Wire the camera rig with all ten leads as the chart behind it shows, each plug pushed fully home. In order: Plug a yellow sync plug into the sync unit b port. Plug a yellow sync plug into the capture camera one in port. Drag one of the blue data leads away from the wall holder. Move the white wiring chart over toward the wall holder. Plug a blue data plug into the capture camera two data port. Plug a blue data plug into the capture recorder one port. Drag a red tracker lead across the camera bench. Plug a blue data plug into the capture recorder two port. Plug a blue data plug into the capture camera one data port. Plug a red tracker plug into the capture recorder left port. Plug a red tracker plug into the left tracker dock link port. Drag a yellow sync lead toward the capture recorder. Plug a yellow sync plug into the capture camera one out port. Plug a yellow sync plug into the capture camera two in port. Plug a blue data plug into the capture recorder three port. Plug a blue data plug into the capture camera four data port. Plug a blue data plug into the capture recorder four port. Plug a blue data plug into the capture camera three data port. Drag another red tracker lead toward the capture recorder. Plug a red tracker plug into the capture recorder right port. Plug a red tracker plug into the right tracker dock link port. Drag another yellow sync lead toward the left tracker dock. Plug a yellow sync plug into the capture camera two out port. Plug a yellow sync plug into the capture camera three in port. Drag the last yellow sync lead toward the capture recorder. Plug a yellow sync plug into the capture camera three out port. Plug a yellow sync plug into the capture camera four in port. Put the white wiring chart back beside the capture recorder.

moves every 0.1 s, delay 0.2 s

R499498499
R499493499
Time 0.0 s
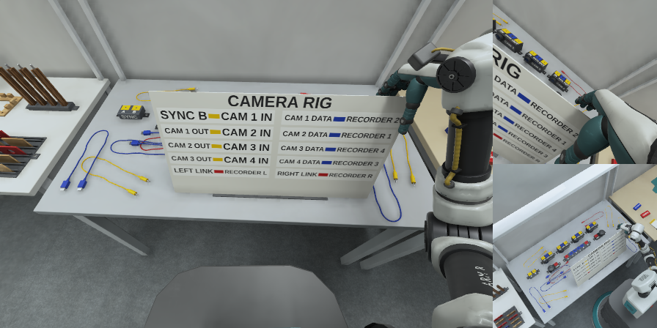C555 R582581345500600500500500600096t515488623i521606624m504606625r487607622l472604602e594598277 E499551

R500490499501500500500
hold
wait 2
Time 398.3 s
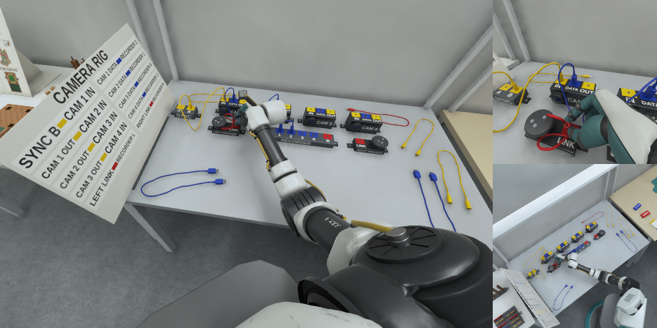C553 R496643413440580511516499599000t513547621i524544622m507545562r490543556l478542551e537616305 E471550

R500503500500493500500t504506498i497495497
R500501501500491500500i499492496
hold
hold
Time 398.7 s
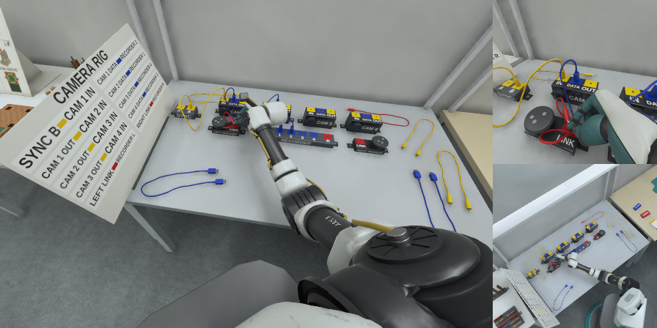C553 R496645413440580506509499600000t510549620i520544622m507545562r490543556l478542551e538615306 E471550

hold
hold
R503491497t506505499i499493497m499500501
R506486496499501500500t506496501i499501499m499499504r500499502l501499502
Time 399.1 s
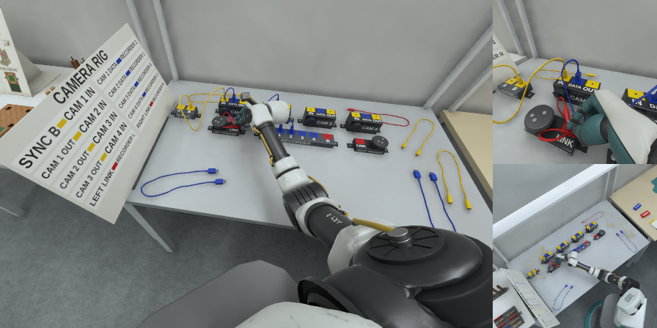C553 R496645413440580505507499600000t510549620i520544622m507545562r490543556l478542551e538614307 E471550

R506485498496505503500t506485503i498514502m500498508r500498507l501499503
R503490501491510505500t507480504i497522503m500500507r500498508l500498505
R502493503488513507500i497521504m500500506r500499506
R501494504488513507500i497513502m500500502r500500504
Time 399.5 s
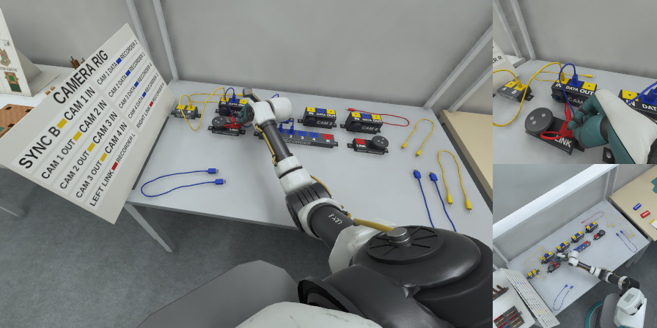C553 R498641413438578505513505599000t511539622i518554623m506543570r490540562l479540555e540614307 E471550

R502495504488513507500m500500502l500500502
R501494503488514507500m500500502
R501494503487514508500l500500502
R501495502487514508500
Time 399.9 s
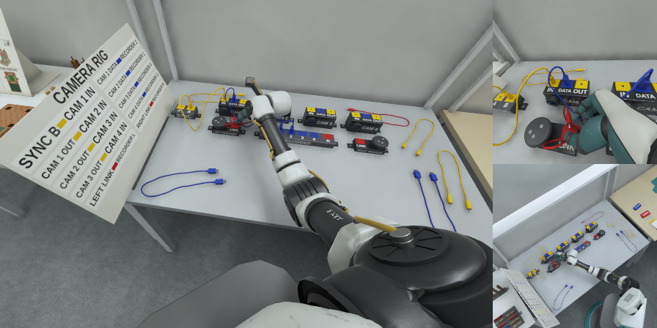C553 R498640415431572504529522593012t515528625i515566625m506543573r490540566l478539558e538612310 E471550

R501494503488513507500
R501494503488514507500l501500501
R501494503488514507500
R501495502488514507500
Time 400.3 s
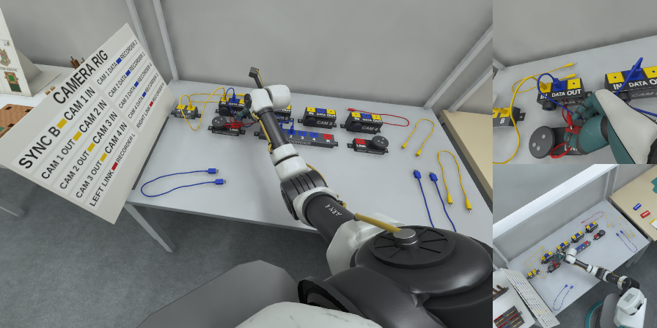C553 R498638416425566505541541581013t515527625i515567625m506543574r490540566l478539559e536609313 E471550

R501494502488513507500
R501494502488513507500
R501495501492509505500
hold
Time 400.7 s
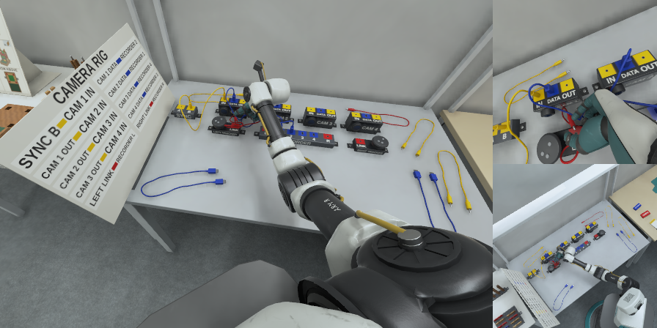C553 R498636418420559509550557565013t515527625i515567625m506543574r490540566l479539560e535605316 E471550

R500498499
hold
hold
R500498497498506499500t500501500i500499500
R500499495496513497500
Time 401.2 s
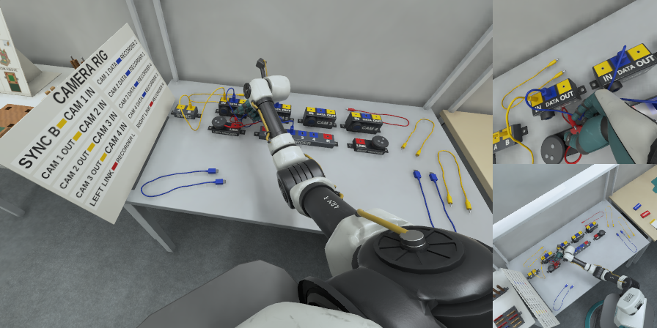C553 R498636418419558510551560562013t515527625i515567625m506543574r490540566l479539560e534605316 E471550

R499500494494517496500
R499501494494517496500i500499500
R500501495494517497500
R500501495494517497500
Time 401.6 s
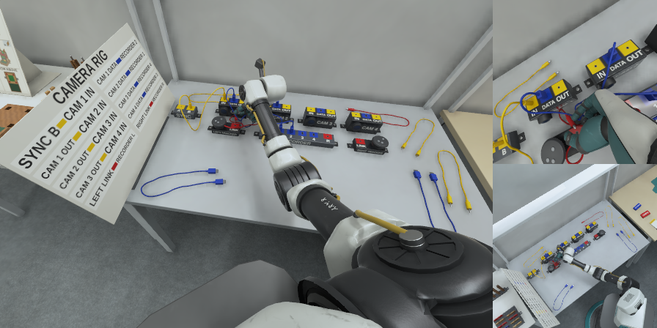C553 R499637417424562519562561549012t515528625i515566625m506543574r490540566l479539560e530606315 E471550

R499500495494518497500
R499500495494517496500
R499500495494517496500
R499500495494517496500
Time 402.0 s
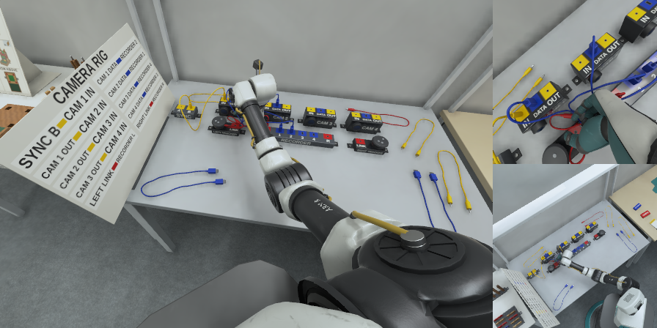C553 R499638416432566531573562528011t515528625i515565625m506543574r490540566l479539560e525605314 E471550

R499500495494517496500
R499501495494516497500
R499500497496511498500
hold
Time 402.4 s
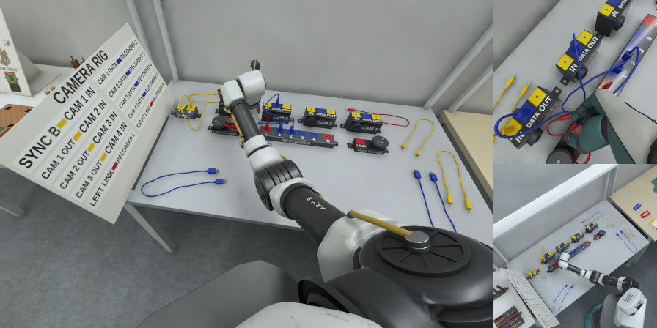C553 R500639415444573539580559506011t515528625i515565625m506543574r490540566l479539560e519602316 E471550

hold
hold
R500493499t500504499i500496499
R500488499t500510498i501491498m500500498r500500498l500500498
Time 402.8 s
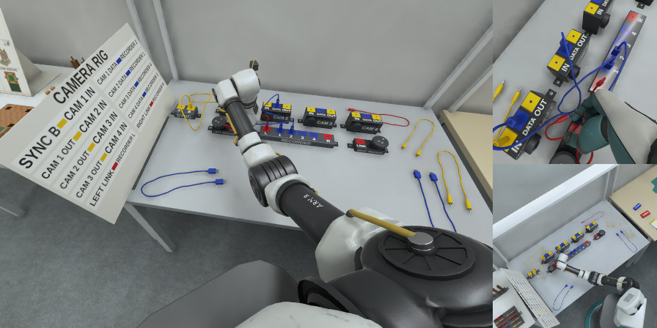C553 R500640415447574541581558499011t515528625i515565625m506543574r490540566l479539560e518601316 E471550

R500483499t500504499i500496499m500501500r500500499l500500499
R500484498500499499500t500497501i500503501m500500501r499500500l500500501
R499487501502495496500t500495501i499505501r500500501l500500501
R499492503503490493500
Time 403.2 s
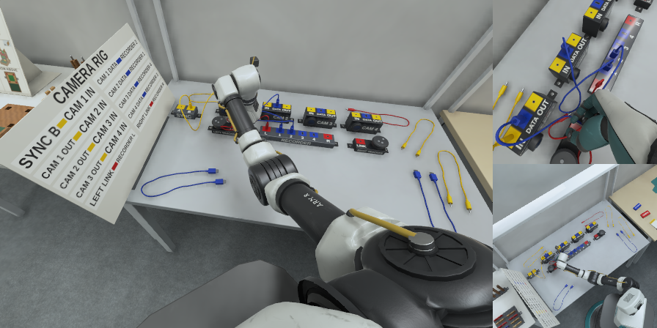C553 R500635415447574541581558499004t515533624i516561625m507544573r490540565l479539559e518600317 E471550

R498495504505486491500
R498495505505485491500
R498495505505485490500
R498495505505486490500
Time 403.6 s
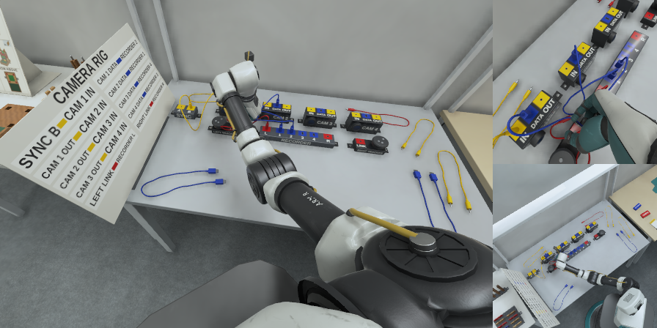C553 R499633417449578537586549515009t515530624i515564625m507543574r490540566l479539559e517600317 E471550

R497495504505486491500
R497495504505486491500
R498495504505485491500
R498495504505485490500
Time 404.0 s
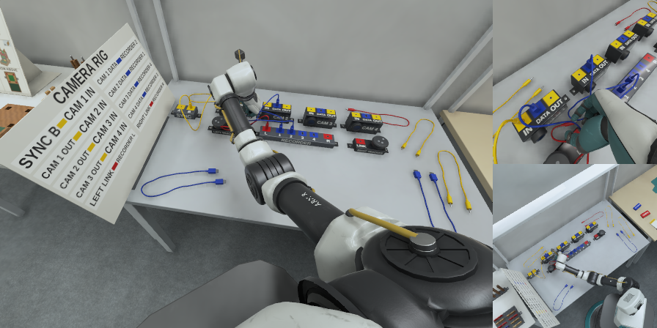C553 R499632419452581532587539532009t515530624i515564625m507543574r490540566l479539559e516600317 E471550

R498495504505486490500
R498495504505487491500
R498496502504491494500
hold
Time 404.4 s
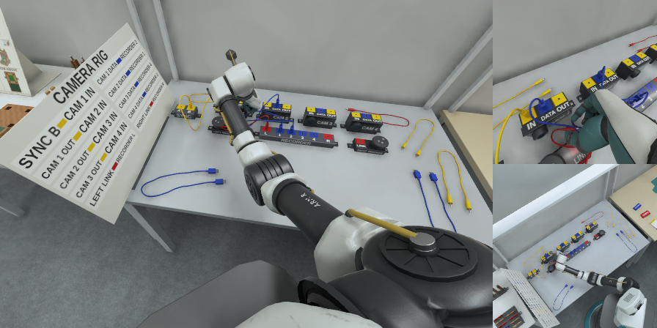C553 R498631421457586528582524552009t515530624i515564625m507543574r490540566l479539559e515600316 E471550

R500498499
hold
hold
R494502497500498500500
R489506495500497500500
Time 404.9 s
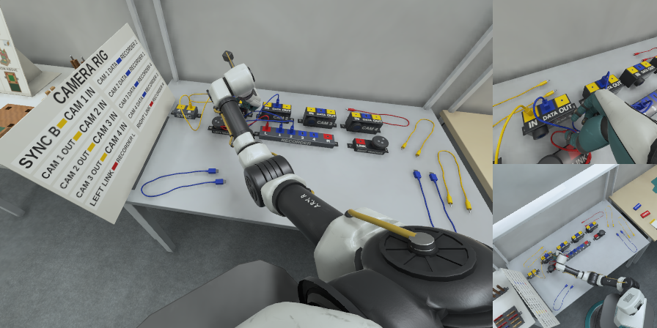C553 R498631421458586528581521555009t515530624i515564625m507543574r490540566l479539559e515601316 E471550

R486512492
R488514491500499500500
R491516492
R495516495
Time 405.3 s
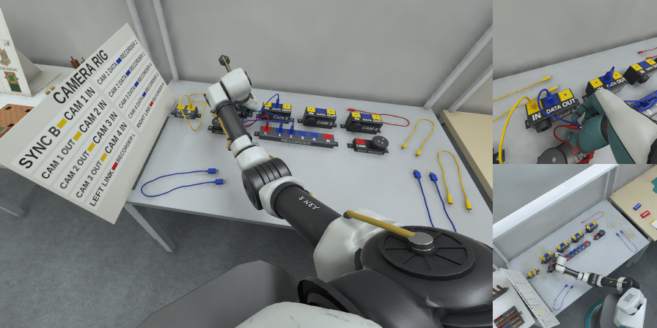C553 R494635419458586527579521558009t515530624i515564625m507543574r490540566l479539559e514602314 E471550

R499515497
R501513499
R504509502
R507506505
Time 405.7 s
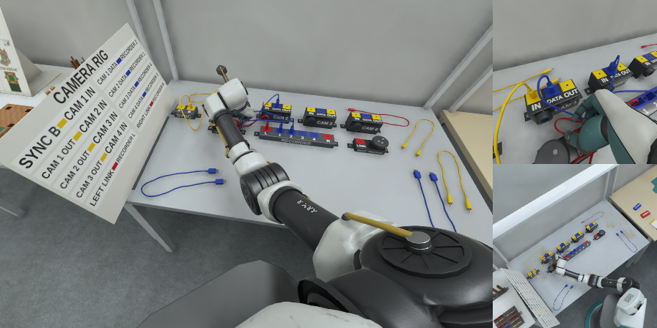C553 R493642418458586527579521558009t515530624i515564625m507543574r490540566l479539559e513604312 E471550

R509503507
R510503507
R508505505
R506505504
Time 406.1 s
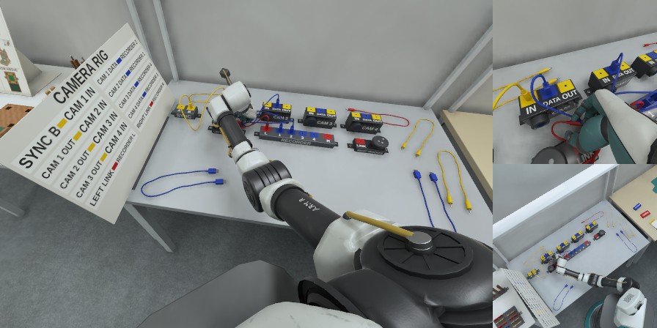C553 R496645421458586527579521558009t515530624i515564625m507543574r490540566l479539559e515602314 E471550

R503506501
R502505500
hold
Rl500499500
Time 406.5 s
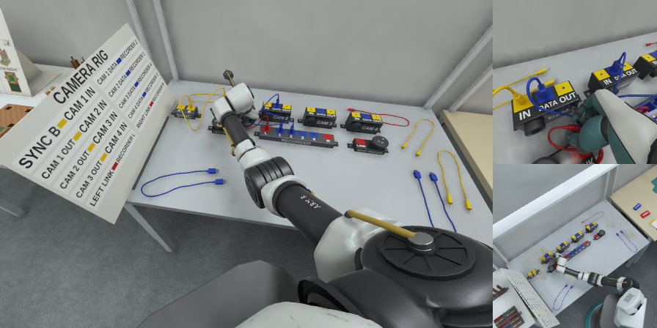C553 R498647422458586527579521558009t515530624i515563625m507543574r490540566l479539559e516601315 E471550

Ri500501501
hold
hold
Rl501500501
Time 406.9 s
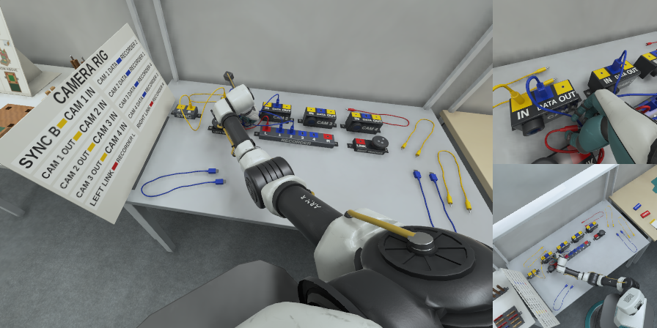C553 R498648422458586527579521558009t515530624i515564626m507543574r490540566l479538559e516601315 E471550

R498499499500499500500
R497500498501497499500l501501501
R496502498l500501500
R498504497501498499500
R499505498i499500499
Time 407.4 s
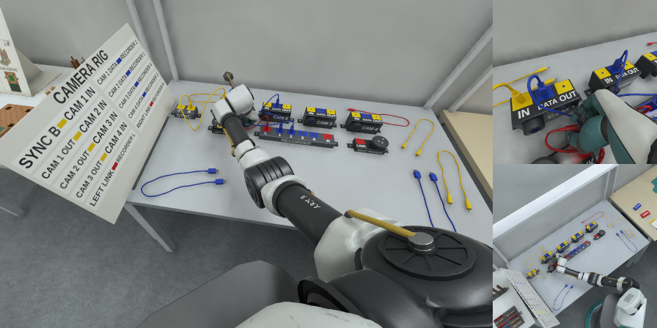C553 R497648422458587526578520560009t515530624i515564626m507543574r490540566l479539560e515602315 E471550

R500505498
R499504499
Ri499502500
hold
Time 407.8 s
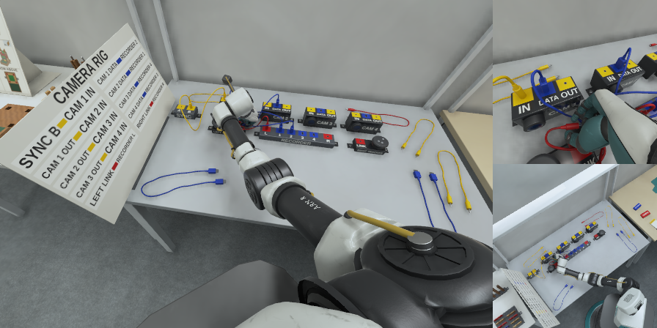C553 R497650422458587527577519560008t516530624i515563625m507543574r490540566l479539560e515602315 E471550

Rt499499500i499503501
hold
R500500498t499504500i500498501
Ri500497500
Rt499504500i500496500
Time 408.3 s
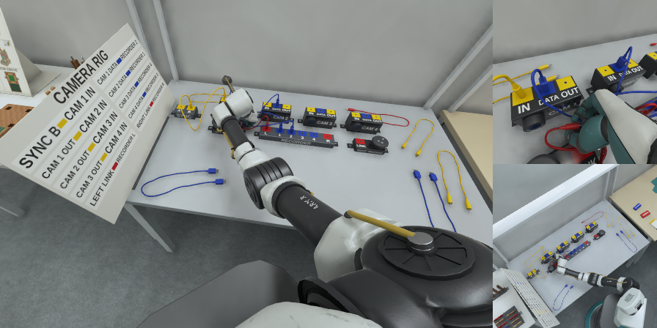C553 R497651423458587527577519560007t516531624i515562625m507543574r490540566l479539560e515602315 E471550

Rt500504500i501495500
Rt500504500i500498500
Rt501505499i501495499l500500499
Rt501511496i502489496m500500497r500500497l500500497
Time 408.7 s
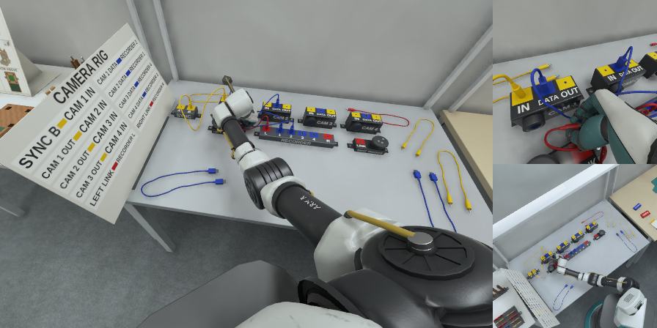C553 R497651422458587527577519560002t515535625i516559626m507543574r490540566l479539560e515602315 E471550

Rt501516495i502485495
Rt501510497i501491497m500500497r500500497l501500497
Rt501506498i501495498m500500497r500500497l500500498
Rm500500497l500501498
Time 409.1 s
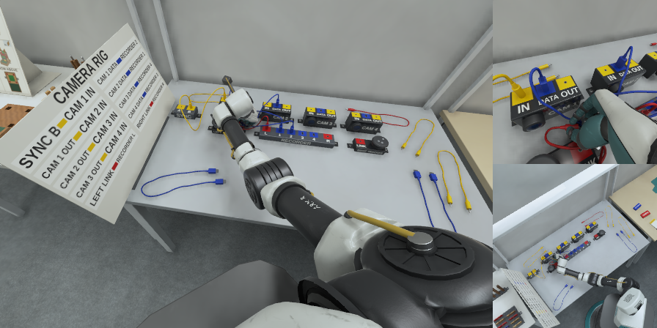C553 R497651422458587527577519560000t515538624i516556625m507543571r490540563l479539557e515602315 E471550

Rr499501498
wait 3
R499497498
R499494498
R499491498
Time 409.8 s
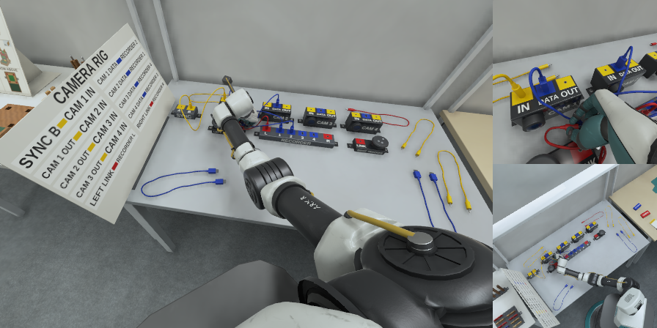C553 R497651422458587526577519560000t515537624i517556625m507543568r490541560l479540555e515602315 E471550

R500488499
R500483499t500504499i500497499m500501499
R500481499t500505499i500496499m500501498r500501498l500500499
R500485499t499500502i499501502m500500506r500499506l500499505
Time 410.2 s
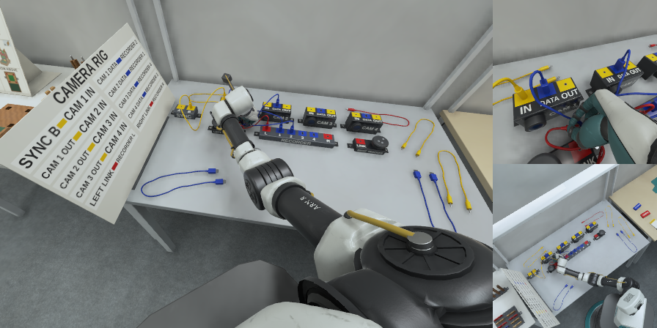C553 R497647422458587526577519560000t516541623i517553624m507544568r490541560l479540555e516602315 E471550

hold
Rt500502501i500498501
Rt500505500i501495499
R499496498t500504500i500497500
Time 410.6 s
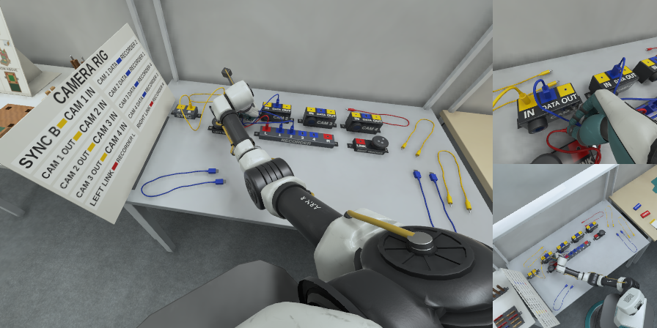C553 R497644422458587526577519560000t515541625i516554626m507544574r490540566l478539560e516602315 E471550

R498492497t500499500i500502500
R497488496t500492500i499507500
R495484494t500489499i499509499
R495484493500498499500
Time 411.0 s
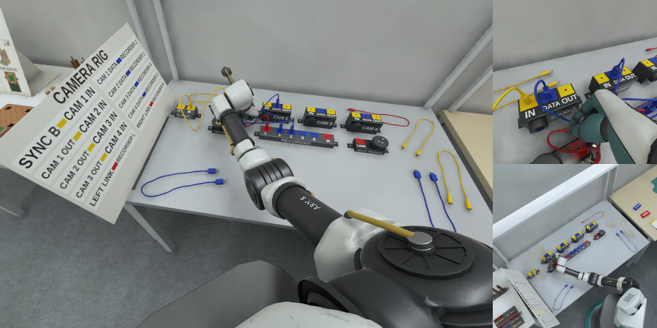C553 R496642422458587526577519560000t515539625i516556626m507544574r490540566l478539560e515602314 E471550

R495489492499494495500
R496495492499489491500
R496498492499486489500
R497497492499486489500
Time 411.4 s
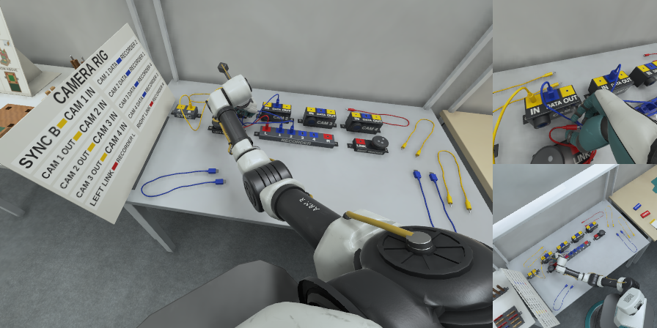C553 R495638419461589523574516566008t515531624i515563625m507544574r490540566l478539560e514603313 E471550

R497497491499486489500
R496497491499486489500
R496498491499486489500
R496497492499486489500
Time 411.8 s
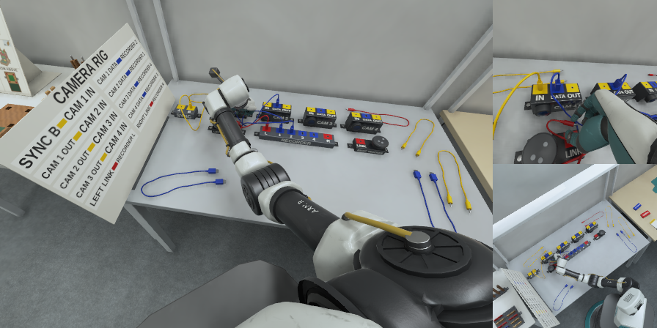C553 R494638416471595515562507578008t515531624i515563625m507544574r490540566l478539560e514604312 E471550

R496498491498485489500
R497498492499487490500
R498498494499492494500
hold
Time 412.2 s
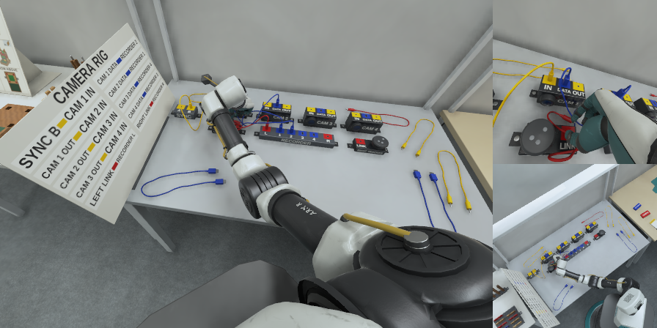C553 R493638414481598509548501588008t515531624i515563625m507544574r490540566l478539560e513605311 E471550

hold
hold
R500504500
R499510500
R499513499
